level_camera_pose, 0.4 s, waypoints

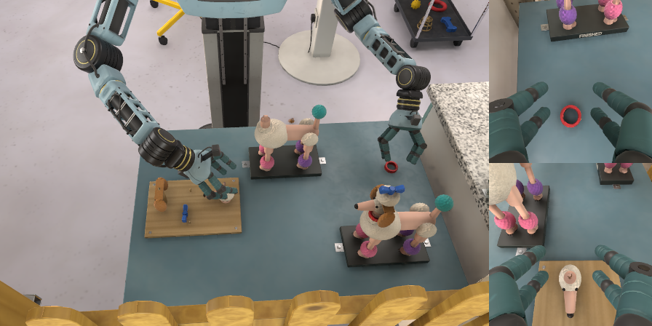R -45 874 552, 70 72 4, 5 0 -100, 59, tips 19 -37 131, 19 38 131, -19 37 131, -19 -38 131. L 439 908 652, -9 72 -69, -99 0 13, 54, tips 19 35 131, 19 -35 131, -19 -35 131, -19 35 131. Base. Camera 981, 0 82 57, 100 0 0
R489719388570572504505500400059t500500500i500500500m500500500r500500500 L610727413491572431401500513054t500500500i500500500m500500500r500500500 B500500500

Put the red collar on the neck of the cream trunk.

L609739413490572431401500514054t500499500
